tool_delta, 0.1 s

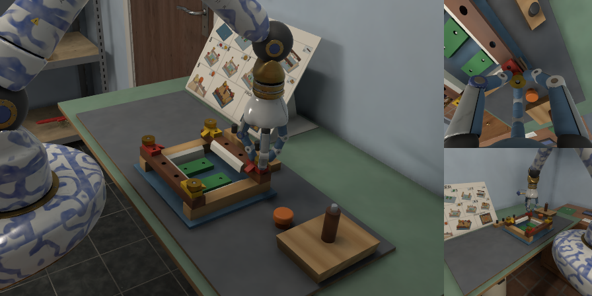R 100 511 822, 0 100 3, 84 1 -54, 22, tips 0 -19 146, 17 9 146, -17 10 146. Base. Camera 609, 2 51 86, 100 -3 0

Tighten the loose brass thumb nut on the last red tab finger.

R498501499500499554485t500515493i477494488m520486488 B500500500
